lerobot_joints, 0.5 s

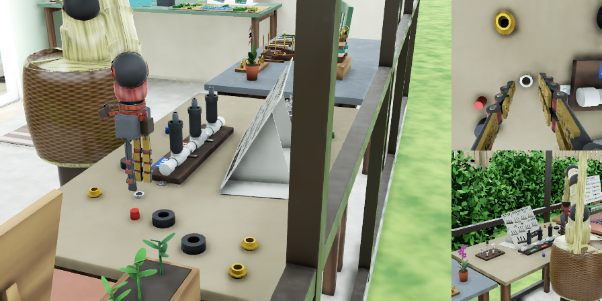R joints 63 39 30 71 0 40 -47, 330 -589 50, 0 1 -100, 27 96 0, 42. Torso joints 274. Base. Camera 651 -1793 633, -8 92 -38, 100 8 -1
{"j1.pos": 63.0, "j2.pos": 39.1, "j3.pos": 30.2, "j4.pos": 71.1, "j5.pos": -0.1, "j6.pos": 39.9, "j7.pos": -47.4, "grip.pos": 32, "t1.pos": 274.4, "forward.pos": 0.0, "left.pos": 0.0, "turn_left.pos": 0.0}

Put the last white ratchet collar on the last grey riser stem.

{"j1.pos": 63.1, "j2.pos": 39.6, "j3.pos": 30.5, "j4.pos": 70.9, "j5.pos": -0.2, "j6.pos": 38.9, "j7.pos": -47.3, "grip.pos": 32, "t1.pos": 274.4, "forward.pos": 0.1, "left.pos": 0.1, "turn_left.pos": 0.0}
